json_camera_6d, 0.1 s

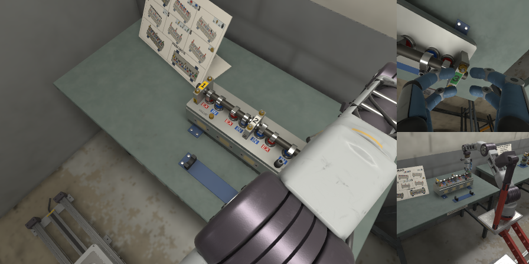R 338 73 596, -3 59 81, 98 18 -9, 23, tips 19 -20 131, 18 19 131, -18 19 131, -18 -19 130. Base. Camera 1639, -1 -42 -91
{"arm": {"position": [0.338, 0.073, 0.596], "rotation": [0.197, -0.790, 0.580, 0.980, 0.176, -0.094], "gripper": 0.023, "thumb": [0.019, -0.020, 0.131], "index": [0.018, 0.019, 0.131], "middle": [-0.018, 0.019, 0.131], "ring": [-0.018, -0.019, 0.130]}, "base": [0.000, 0.000, 0.000]}

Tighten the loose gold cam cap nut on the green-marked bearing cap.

{"arm": {"position": [0.348, 0.073, 0.595], "rotation": [-0.310, -0.759, 0.573, 0.948, -0.293, 0.124], "gripper": 0.023, "thumb": [0.019, -0.020, 0.130], "index": [0.018, 0.019, 0.131], "middle": [-0.018, 0.019, 0.131], "ring": [-0.018, -0.019, 0.130]}, "base": [0.000, 0.000, 0.000]}
